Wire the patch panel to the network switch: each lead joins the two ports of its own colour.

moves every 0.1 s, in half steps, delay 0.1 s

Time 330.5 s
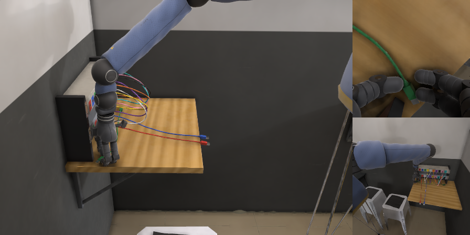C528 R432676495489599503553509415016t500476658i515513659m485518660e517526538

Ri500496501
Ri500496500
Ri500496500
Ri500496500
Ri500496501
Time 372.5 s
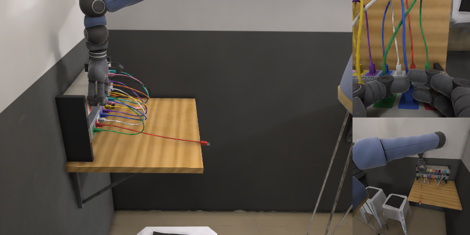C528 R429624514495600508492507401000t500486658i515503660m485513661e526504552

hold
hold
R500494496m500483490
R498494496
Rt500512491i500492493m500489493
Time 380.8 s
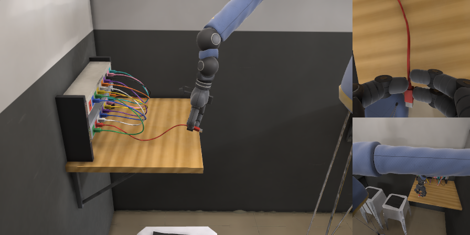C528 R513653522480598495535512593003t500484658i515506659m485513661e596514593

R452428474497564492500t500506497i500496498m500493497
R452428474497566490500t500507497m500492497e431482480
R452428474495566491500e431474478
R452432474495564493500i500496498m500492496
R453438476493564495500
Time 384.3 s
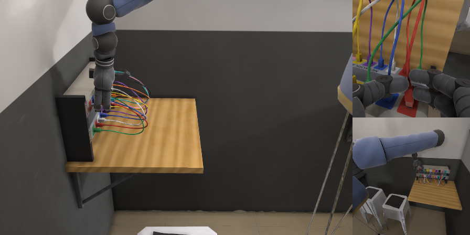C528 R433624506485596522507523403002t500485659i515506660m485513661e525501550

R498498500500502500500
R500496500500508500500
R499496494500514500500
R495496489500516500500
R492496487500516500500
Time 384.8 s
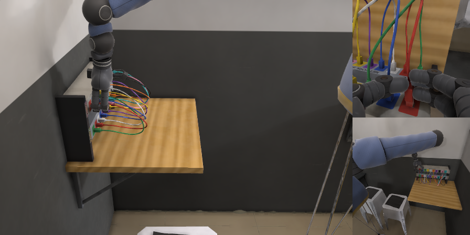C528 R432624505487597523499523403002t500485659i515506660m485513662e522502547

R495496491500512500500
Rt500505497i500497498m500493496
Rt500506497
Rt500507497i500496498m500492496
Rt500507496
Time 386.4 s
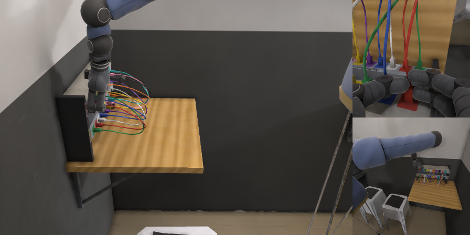C528 R429625505483595524494524403000t500485658i515504659m485512662e521504545

R485494494500506498500e488494485
R491492495497502494500t500513493m500486492
R497492494497498494500
R501492494500496496500t500511494m500488493
R505492495i500494497m500489494
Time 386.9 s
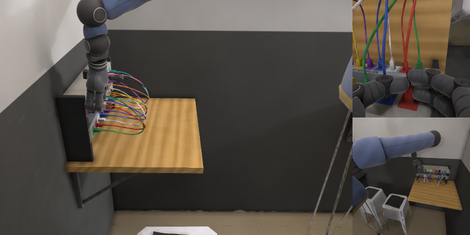C528 R429625504487596524491523403000t500485658i515504659m485512662e520502544

R505492493500498498500t500508496i500496498m500491495
Rt500506498i500498499m500493496
Rt500504498i500499499m500494497
hold
R505494495
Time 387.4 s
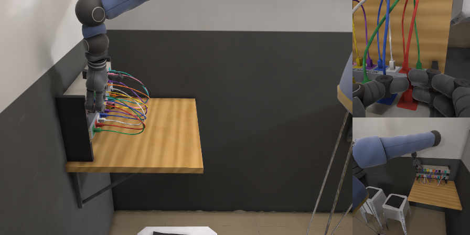C528 R429624504488596524492523403001t500485659i515505660m485512662e520502544

hold
R503494496
R500494496
R498496496t500504498i500499499m500495496
R500496496500500500500t500499499i500506500m500501497
Rt500494499i500514500m500507497
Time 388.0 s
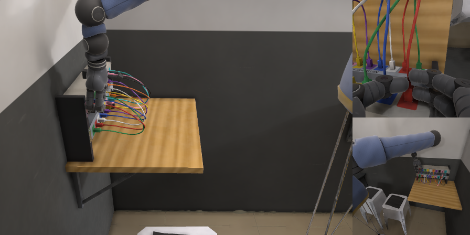C528 R429624504488596524493523403002t500485659i515506660m485512662e520502544

Rt500492500i500515500m500509498
Rt500492500
R502496498
Rt500499500
hold
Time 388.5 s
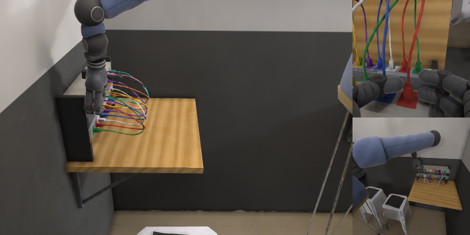C528 R429624504488596524493523403023t500476658i515521660m485522660e520502544

hold
hold
R508480499e500478498
R512460501e504456501
R517442510499498504500e521456522
R523438525497498506500
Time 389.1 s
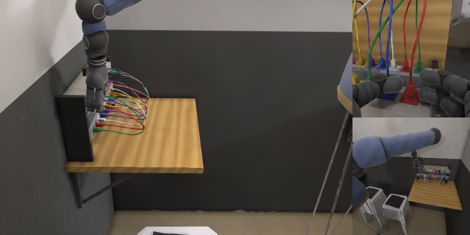C528 R430619505488596524493523403022t500477659i515521660m485522660e522494546

R527442553493496511500
R525446575490494515500
R525450590488492518500
R523450592488492520500e616498595
R525452590488492520500
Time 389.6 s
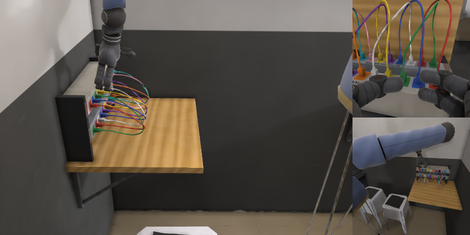C528 R436605522474595515496514401022t500477659i515521660m485522660e547491569

R525450588486494520500
R525452586486494520500
R522456584488496520500
R519462572490496517500
R515470553492496513500
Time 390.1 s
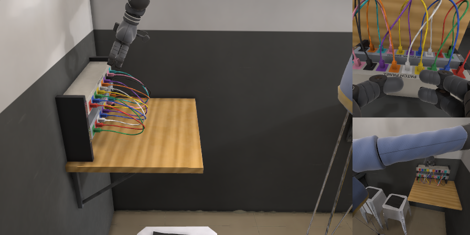C528 R441593545457590503499503400022t500477659i515521660m485522660e577495587

R509484527
hold
hold
R501496496
R506496499502498502500t500496500i500504500m500504500
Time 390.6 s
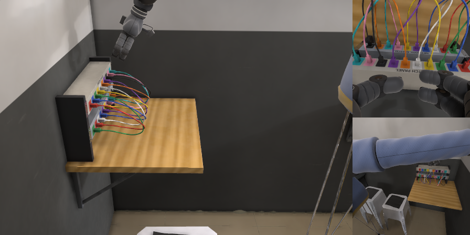C528 R442591551454589500501500400022t500477659i515521660m485522660e582497589

R517502506507488505500t500488500i500512500m500512500
R530508514515476508500t500485507i500520512m500520512
R543514523523464509500t500479517i500520516m500520516
R552518526528456513500t500472517i500525515m500525515
R556522529532454514500t500470510i500525507m500525507
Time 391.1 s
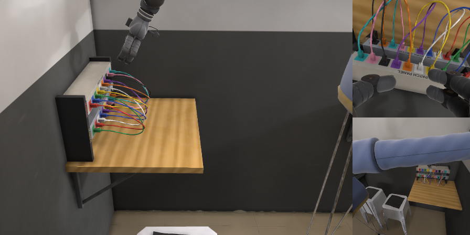C528 R449593555448586501521513403064t500457670i515543673m485543673e596501593

R558524531536452514500t500471503i500525503m500524503
R558524531538452513500t500473500i500528501m500527501
R558524531538452513500t500476500i500528500m500528500
R556524531540454513500
R556524531542456513500
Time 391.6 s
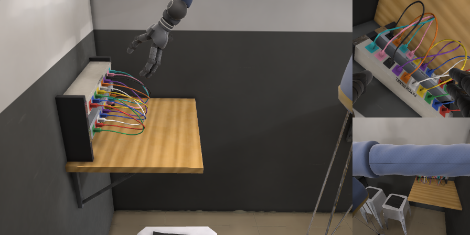C528 R463600564437577503554547431150t500413677i515585678m485585679e620508598

R556526531544456513500t500496499
R556530531544458513500t500499500
R552534532546460513500
R548538532546460513500
R546544533548462514500e556510495
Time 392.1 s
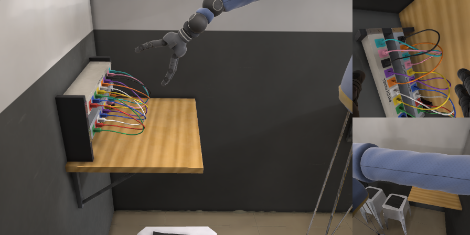C528 R476609573426567507565573480152t500408677i515590678m485591678e640511598

R543546535550464514500e546508496
R539550536552466514500
R537556536554468514500
R533566536554472514500
R529570537556474515500
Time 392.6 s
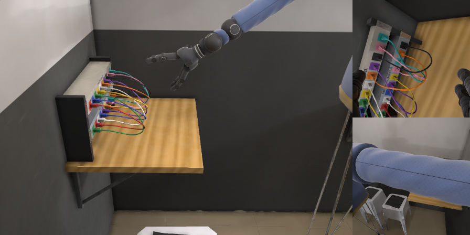C528 R486623583416553511553576536152t500408677i515590678m485591678e644511597

R523576538556476515500
R519578538558478515500
R517576536556482513500
R516572534554486514500e349544486
R514566531550488512500e352560478
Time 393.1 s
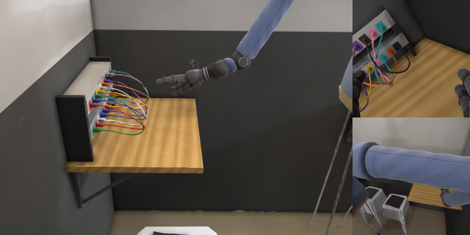C528 R491644595408536516533551579152t500408677i515590678m485591678e616517597

R505554526546492511500e378572473
R503554522543494509500
R488546520537496510500
R472540516531498510500e435588466
R459526507521500507500e465574474
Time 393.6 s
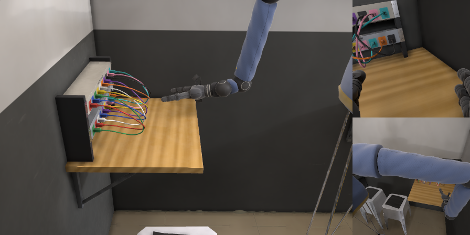C528 R491658602404521519523519595152t500408677i515590678m485591678e593535590

R460512503513500504500e486550484
R472500499
hold
R501496496500502500500
R502496498
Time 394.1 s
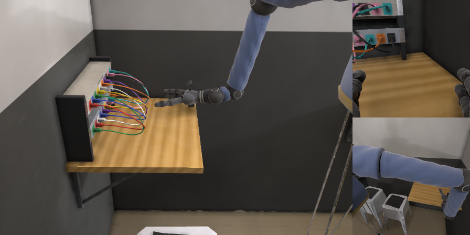C528 R484661603403516520522512597152t500408677i515590678m485591678e592541588

R498498498
R482498498500500502500e493516493
R461496495e495524493
R447496494498500502500e495528491
R443496495498500502500e491528489
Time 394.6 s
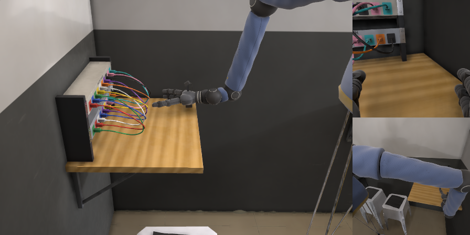C528 R478661603403515520522512597152t500408677i515590678m485591678e591544587

R443496495
R445496497500500502500
R447492496497502504500
R451492494495502505500
R455492493494502503500
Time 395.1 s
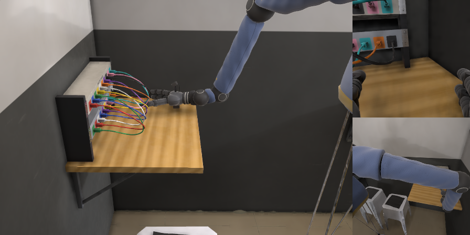C528 R463661602403512520522515596152t500408677i515590678m485591678e586549584

R459492495494502503500
R463492494492500503500
R465490496490500503500
R469490496490502503500
R469490494491502505500
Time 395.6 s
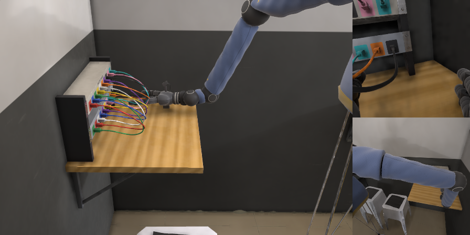C528 R452660602403511520522523595152t500408677i515590678m485591678e582551581

R469490494491502505500e474516483
R469492494490502503500
R471490495490502503500
R473490495490502503500
R483490494494500503500
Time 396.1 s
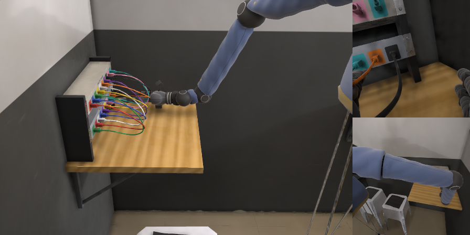C528 R443659601403509521522532592152t500408677i515590678m485591678e577553579

R496494497
hold
R502496498
hold
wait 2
R494494499t500500499
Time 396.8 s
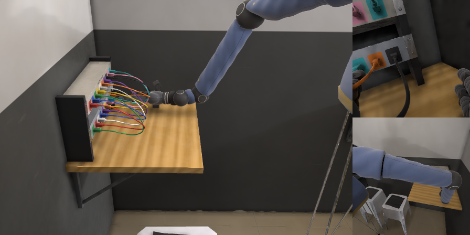C528 R441659600402509520522534591152t500408677i515590678m485591678e577553578

R488492497
R485492496t500499499
R487494496t500499500
R490494497
R492494497
